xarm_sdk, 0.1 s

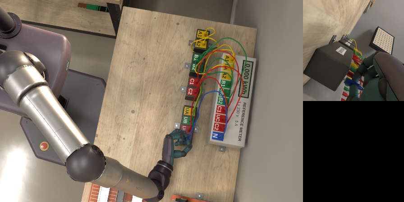R 613 -7 88, 74 65 -18, -66 75 -5, 0, tips 17 38 105, 18 57 108, 6 45 62, -10 43 56, -22 41 51. Base. Camera 540 -175 1435, -7 19 -98, 96 28 -2
arm.set_servo_cartesian([613.2, -6.9, 87.6, -164.0, 79.0, -122.7])
arm.set_gripper_position(0)
arm.move_thumb(17.0, 37.5, 105.3)
arm.move_index(18.5, 56.6, 108.3)
arm.move_middle(6.4, 45.2, 62.5)
arm.move_ring(-10.0, 42.8, 56.2)
arm.move_little(-21.8, 41.3, 50.8)
base.move(0.0, 0.0, 0.0)

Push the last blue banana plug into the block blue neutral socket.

arm.set_servo_cartesian([612.1, -7.2, 74.8, -164.0, 78.9, -122.7])
arm.move_thumb(20.2, 60.4, 91.4)
arm.move_index(25.5, 30.4, 83.2)
arm.move_middle(6.4, 44.4, 63.0)
arm.move_ring(-10.1, 43.0, 56.1)
arm.move_little(-21.4, 41.3, 50.7)
base.move(-0.1, 0.0, 0.0)
